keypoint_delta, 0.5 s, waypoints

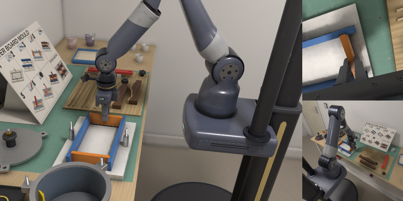R -118 642 966, 0 100 0, 10 0 100, 11. Base. Camera 1501, 4 50 86, 100 -8 0

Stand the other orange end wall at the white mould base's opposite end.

R501511500501500511499500489 B500500500
